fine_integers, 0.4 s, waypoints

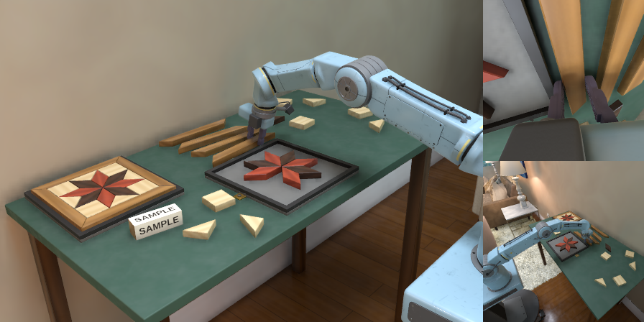R 810 -63 29, 21 0 -98, 98 3 21, 30. Base. Camera -181 957 659, 65 -62 -44, -70 -71 -4
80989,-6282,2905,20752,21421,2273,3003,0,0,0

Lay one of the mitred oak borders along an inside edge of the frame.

76918,-5855,5888,20814,21487,2186,2173,-5,-1,0
